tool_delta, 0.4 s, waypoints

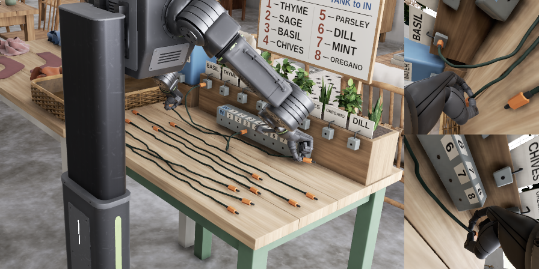R 349 785 1642, 28 91 -30, 73 0 68, 0, tips 15 33 90, 20 47 91, 6 38 53, -8 36 47, -18 35 43. L -91 785 2056, -32 91 25, -61 0 -79, 0, tips 13 -32 90, 16 -47 91, 5 -37 53, -8 -36 47, -18 -35 42. Base. Camera 826, 2 39 92, 100 -4 0

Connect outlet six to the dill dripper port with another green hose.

R479463480495498481500t502512493i498489493m500500500r499500500l501499500 L523507465507497523500t503490495i502510495m500500500r499500500l501501501
